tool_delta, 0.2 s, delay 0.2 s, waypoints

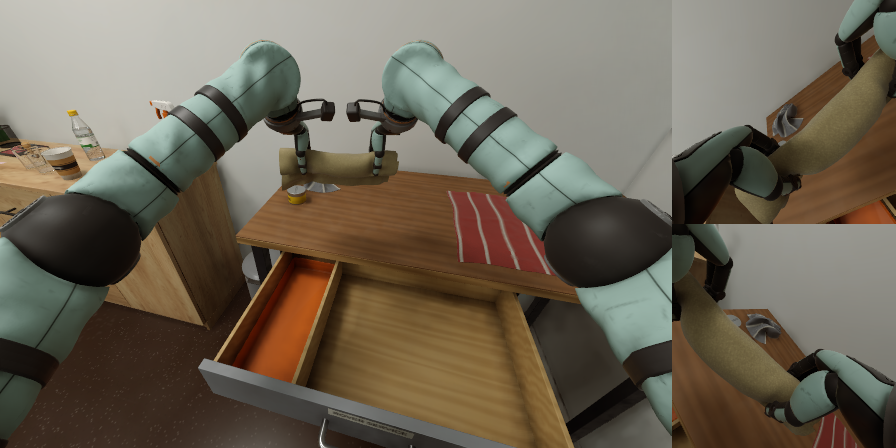R 80 217 504, -7 100 1, 1 -1 100, 14, tips 13 26 105, 18 52 105, 3 53 106. L -65 217 505, 7 100 0, -1 0 -100, 10, tips 13 -30 105, 18 -52 105, 4 -53 105. Base. Head 0 21. Camera 552, 0 58 81, 100 0 0

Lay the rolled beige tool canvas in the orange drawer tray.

R500499500500500500496t501502500i500498499m500498499 L500501499501500499498t501498499i500501500m500501498 B496487526 E500502
